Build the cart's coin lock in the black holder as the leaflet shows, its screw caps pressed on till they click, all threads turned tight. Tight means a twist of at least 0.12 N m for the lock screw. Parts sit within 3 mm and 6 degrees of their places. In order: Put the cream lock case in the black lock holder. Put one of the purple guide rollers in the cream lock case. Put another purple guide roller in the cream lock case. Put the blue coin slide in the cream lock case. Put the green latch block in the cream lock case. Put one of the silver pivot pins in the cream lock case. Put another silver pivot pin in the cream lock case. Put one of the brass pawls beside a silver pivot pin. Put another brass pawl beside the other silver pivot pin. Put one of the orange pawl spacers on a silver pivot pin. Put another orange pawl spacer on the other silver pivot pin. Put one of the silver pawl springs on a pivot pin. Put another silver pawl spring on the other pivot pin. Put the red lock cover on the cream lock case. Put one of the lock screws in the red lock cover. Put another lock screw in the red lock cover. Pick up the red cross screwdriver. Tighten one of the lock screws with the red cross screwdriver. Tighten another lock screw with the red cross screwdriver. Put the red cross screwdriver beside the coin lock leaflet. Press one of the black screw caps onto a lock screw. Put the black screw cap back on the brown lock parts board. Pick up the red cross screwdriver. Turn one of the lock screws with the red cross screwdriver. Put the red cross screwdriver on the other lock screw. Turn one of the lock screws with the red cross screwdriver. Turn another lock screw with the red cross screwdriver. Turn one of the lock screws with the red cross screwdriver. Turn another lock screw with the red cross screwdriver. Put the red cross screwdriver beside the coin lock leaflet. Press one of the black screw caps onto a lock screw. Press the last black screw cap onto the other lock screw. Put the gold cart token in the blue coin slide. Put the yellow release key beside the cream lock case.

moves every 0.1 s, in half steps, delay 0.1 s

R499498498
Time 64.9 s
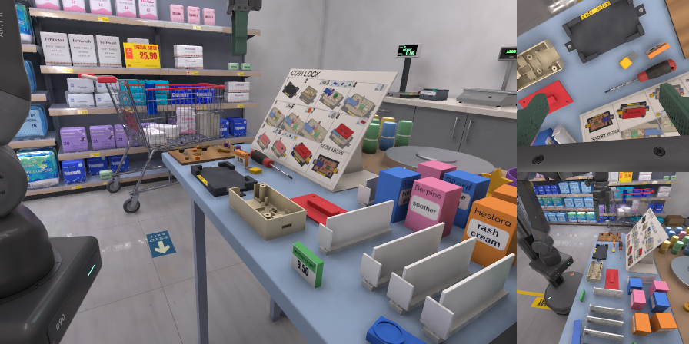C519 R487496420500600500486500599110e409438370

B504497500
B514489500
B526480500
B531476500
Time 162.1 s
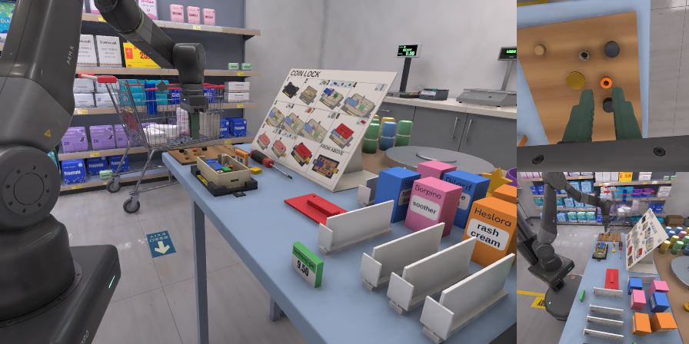C519 R449556477500600500452501588018e417453403

hold
hold
hold
R501510498500500500504
R501522498
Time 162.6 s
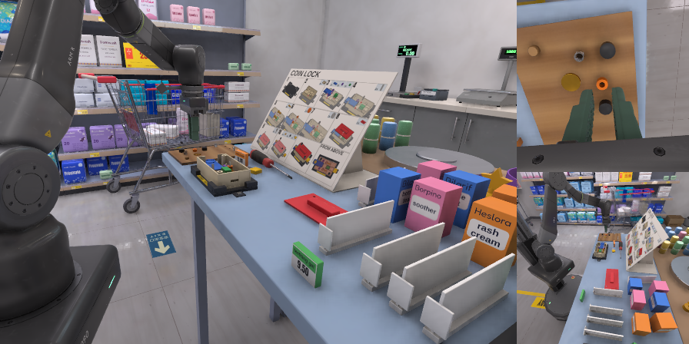C519 R449557477500600500452500588018e417453403

R502532499
R502536499
R501532496
R499522498
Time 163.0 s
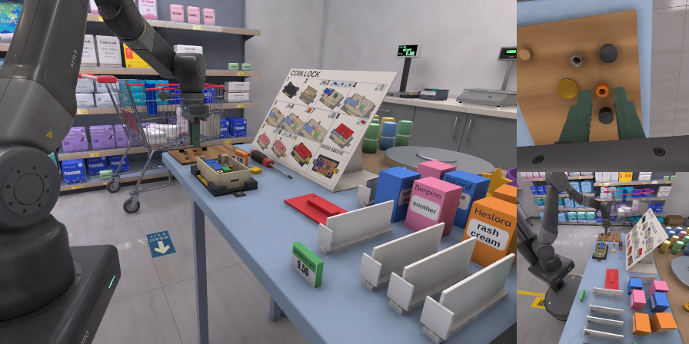C519 R449564477500600500452500588022e418455406

R499510498
hold
R501498498
hold
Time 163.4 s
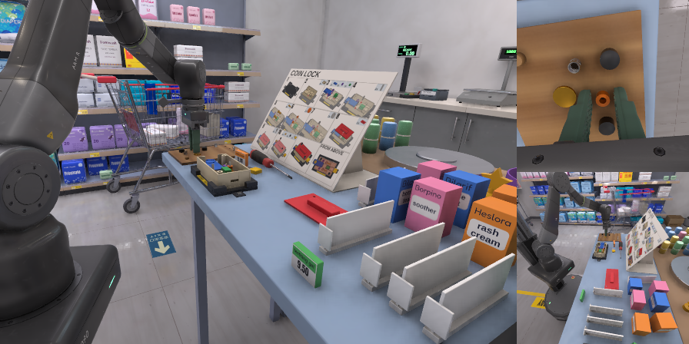C519 R449566477500600500452500588022e418455407

hold
hold
R501498498500500500478
hold
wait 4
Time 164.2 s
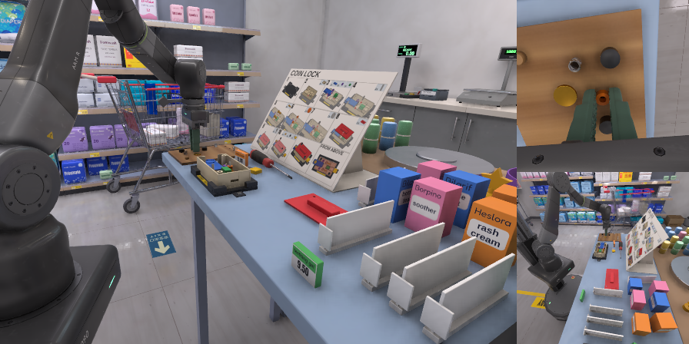C519 R449566477500600500452500588012e418455407

R499488498
R499470498
R504452486
R512442470
R521448446
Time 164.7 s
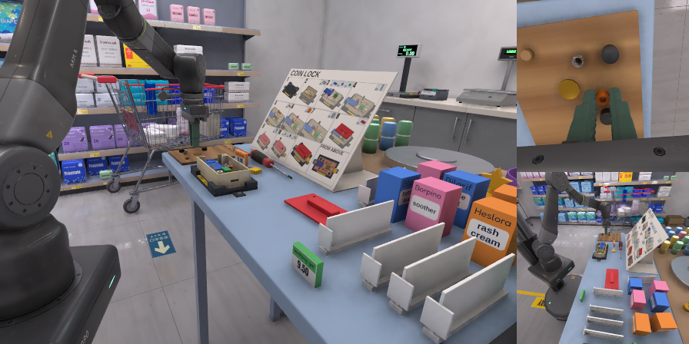C519 R450559475500600500452500588012e418452401

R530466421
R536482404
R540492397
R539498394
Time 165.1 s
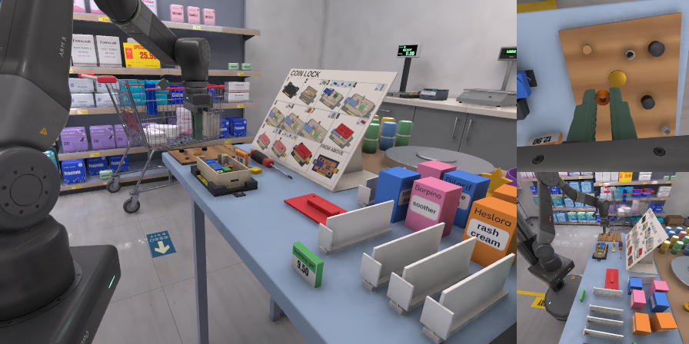C519 R457553458500600500452500588012e419445387

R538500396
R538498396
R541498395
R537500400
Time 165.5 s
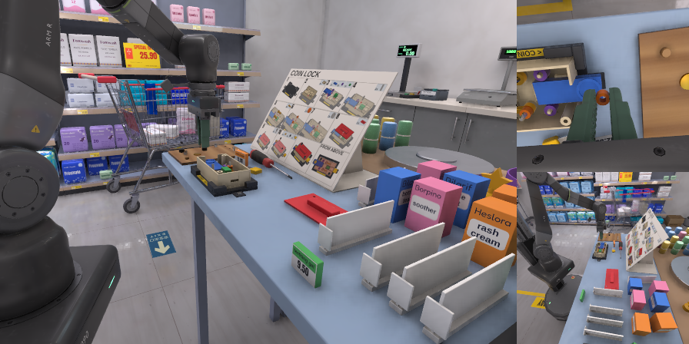C519 R465553436500600500452500588013e419440374

R535504410
R527508431
R516512457
R505512481
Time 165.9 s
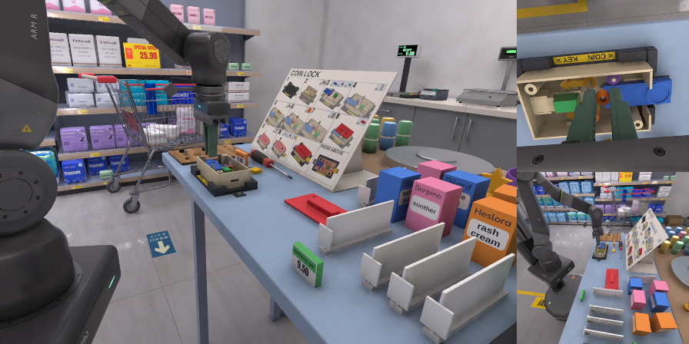C519 R472554419500600500452500588012e419439368

R502506494
R501500498
hold
hold
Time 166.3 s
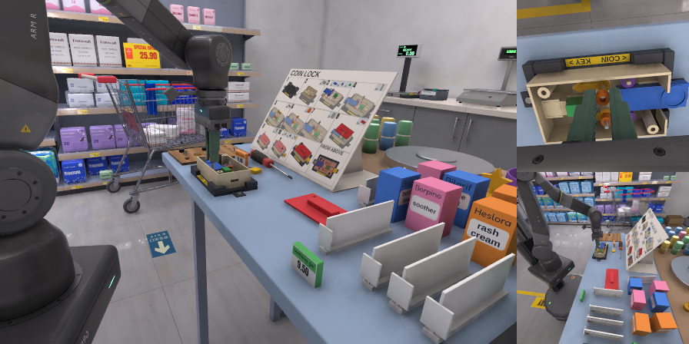C519 R472555418500600500452500588012e420439368

R500504500
R502508501
R502512501
R501510498
R499506498
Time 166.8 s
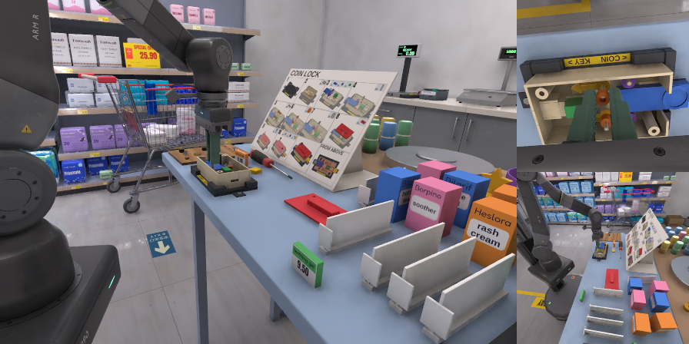C519 R473557418500600500452500588012e421440369

hold
hold
hold
R501506498
R501514498
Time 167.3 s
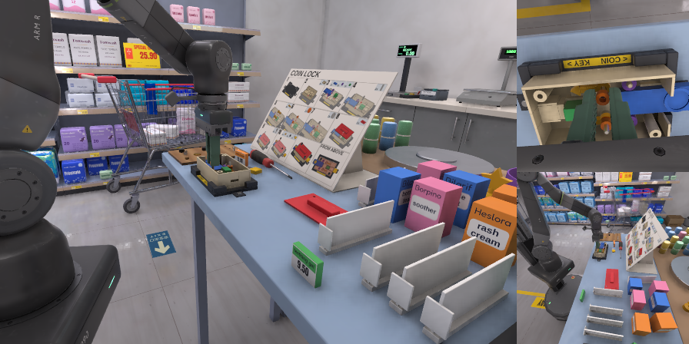C519 R472558418500600500452500588012e421440370

R500518500
R500516500
R499510498
hold
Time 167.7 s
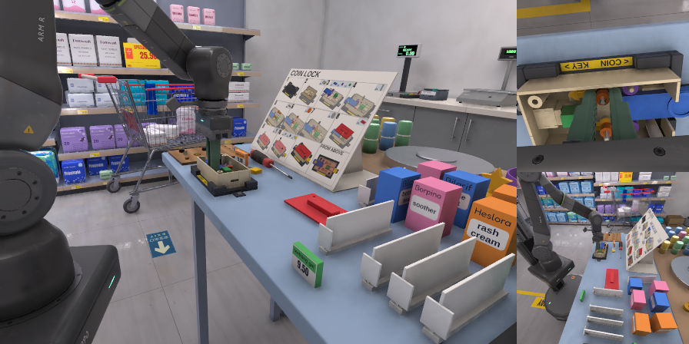C519 R472561418500600499452501588012e422440372

hold
hold
R500498500500498500510
R500498500500498500506
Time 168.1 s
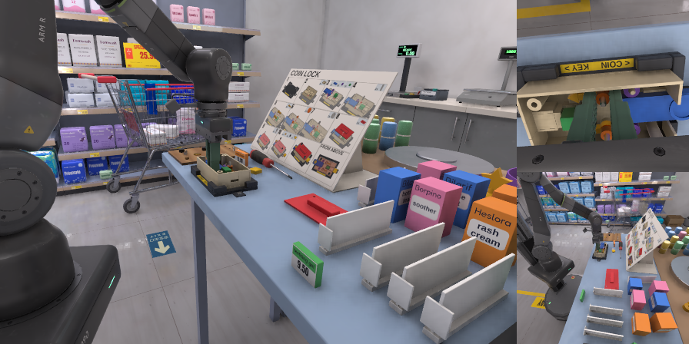C519 R472562418500600500452500587012e422440372

hold
hold
R501490498
R501470498
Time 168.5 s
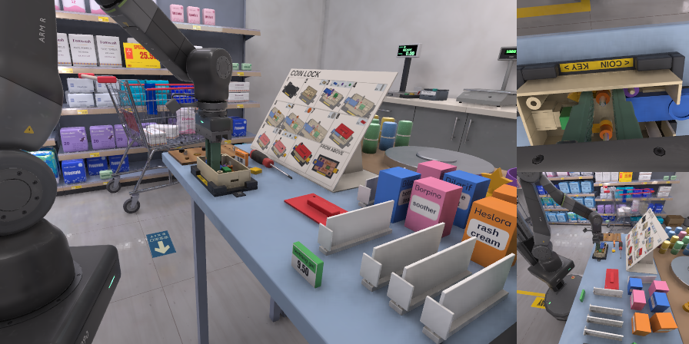C519 R473561418500600499451501587018e422440371

R499460504
R496462514
R494472538
R491482570
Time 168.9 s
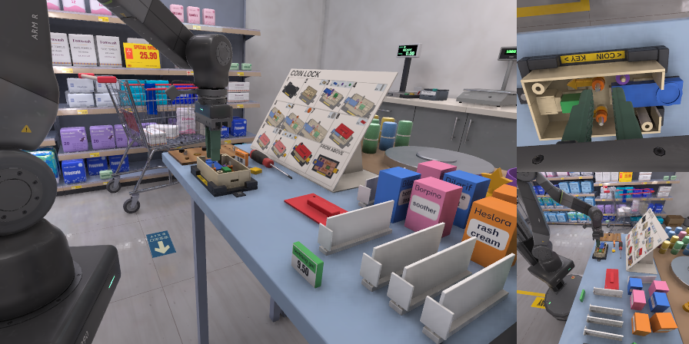C519 R472553422500600500451500587018e420439369

R489492594
R486498606
R485500608
R487500610
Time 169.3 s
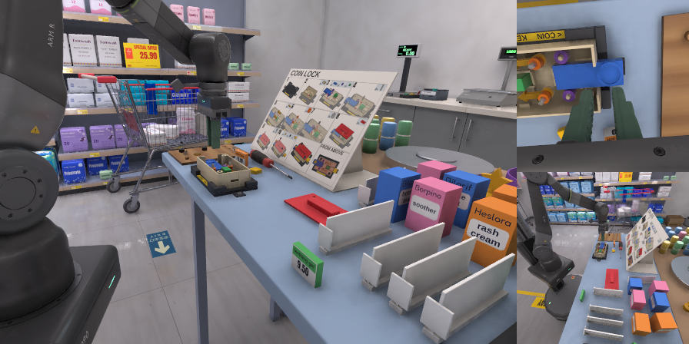C519 R469552444500600499451501587018e422443382

R487500610
R485500610
R485498608
R487498608
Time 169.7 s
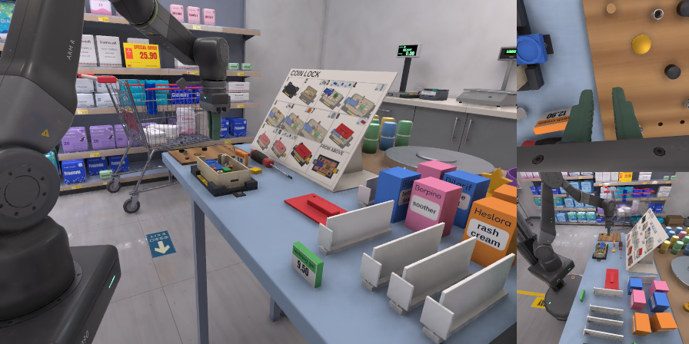C519 R466552468500600499451501587018e424451398

R488502607
R487506602
R488512582
R492520554
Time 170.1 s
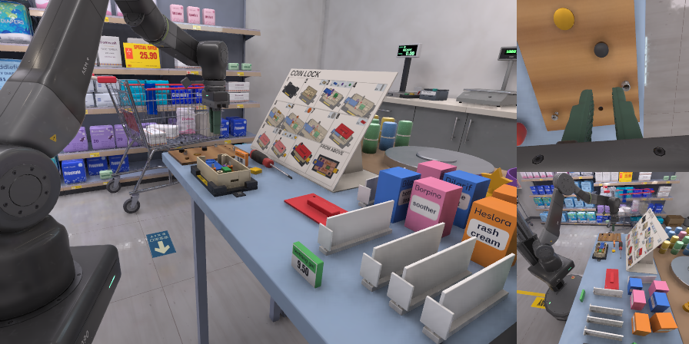C519 R464554489500600499451501587018e425461413

R498520524
R498510506
hold
hold
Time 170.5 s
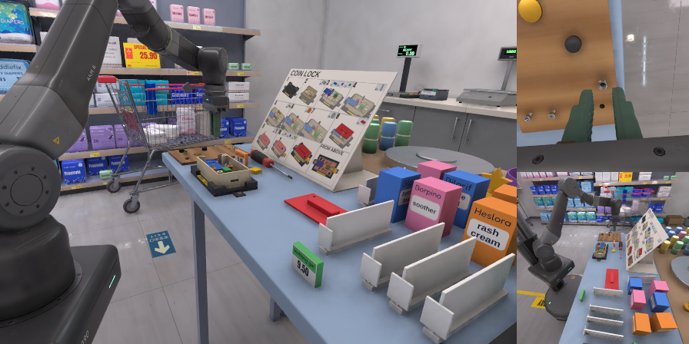C519 R463557493500600499451501587018e425464416

hold
R501518498502500501505
R502538499
R502544499
R501536498
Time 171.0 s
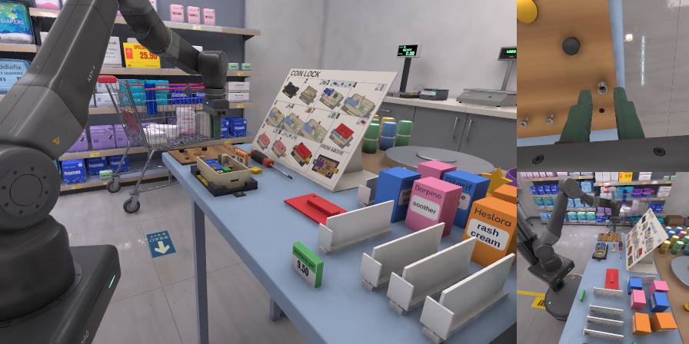C519 R464562493500600500451500587023e426466418

R499520498
hold
hold
hold
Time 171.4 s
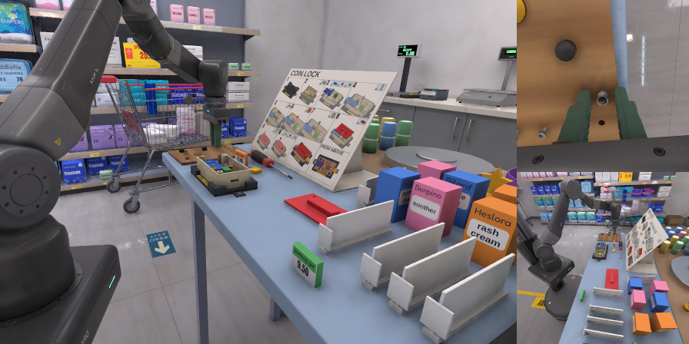C519 R464566493500600500451500587023e426466418

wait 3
R501498498500502500477
hold
R499498498500500500500
R499498498
hold
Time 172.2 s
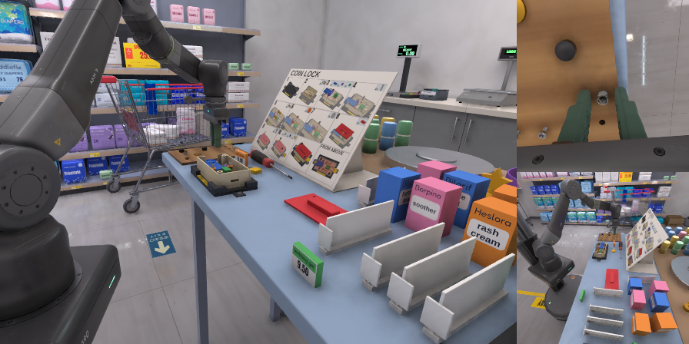C519 R464566493500600500452500588011e426466418

hold
R501490498
R501470496
R502452486
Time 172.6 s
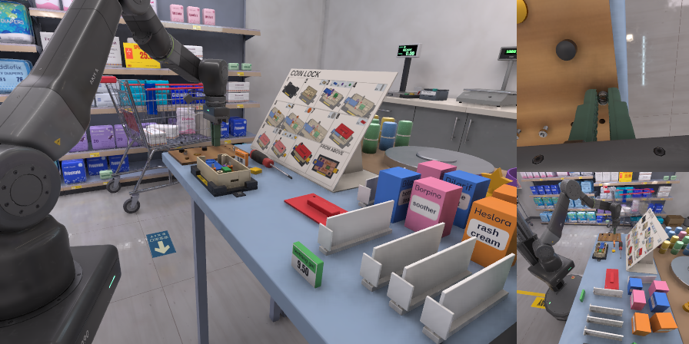C519 R464563493500600500452500588010e426465418

R505442472
R512448447
R519464422
R524480405
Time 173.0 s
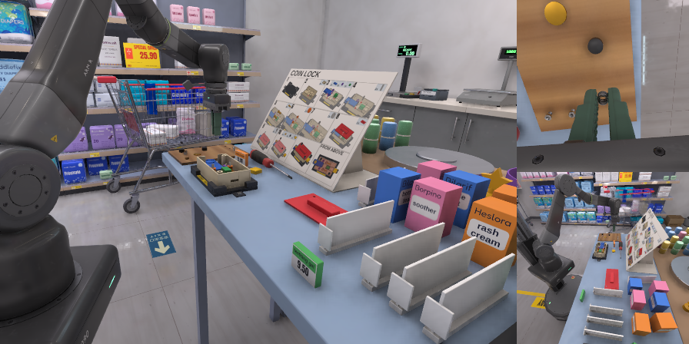C519 R466553483500600500452500588010e425457408

R526492397
R526496395
R526498395
R526498395
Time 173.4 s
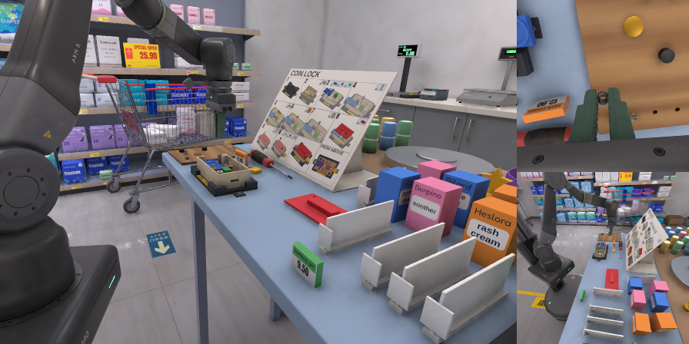C519 R472552461500600501452499588010e426449394

R526498395
R526498395
R526500395
R527500402
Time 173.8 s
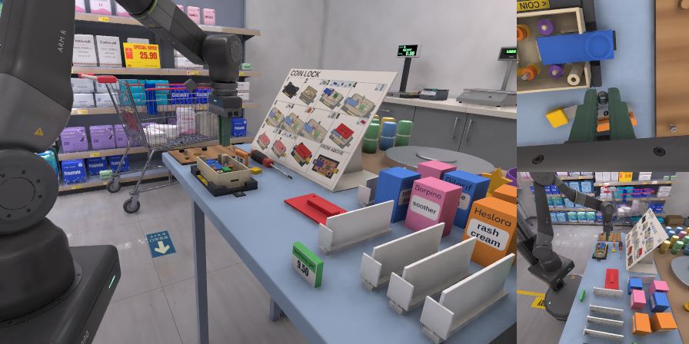C519 R478553439500600501452499588010e426444381

R522502411
R516506432
R510512457
R505512481
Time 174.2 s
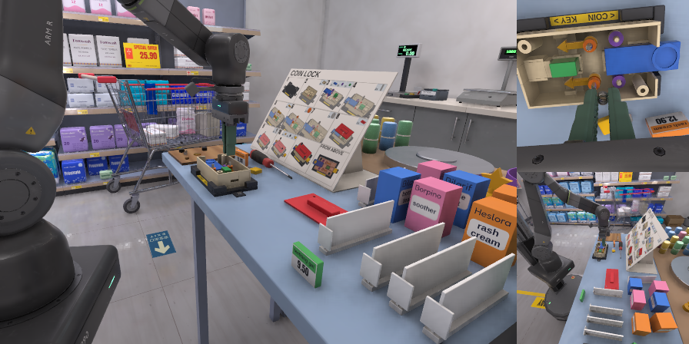C519 R482554424500600500452500588010e426441374

hold
R499500498
hold
hold
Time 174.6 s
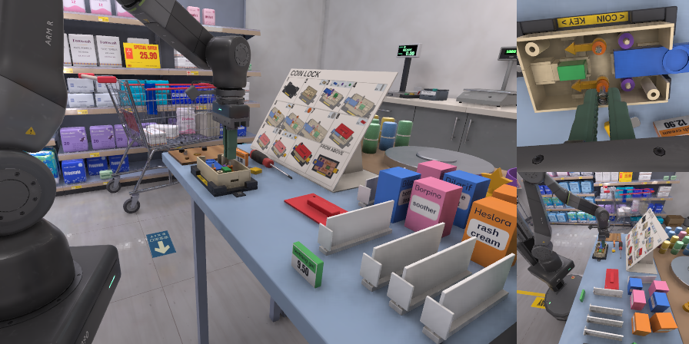C519 R482555423500600500452500588010e426441374

R499504498
R499508498
R499510498
R500510500
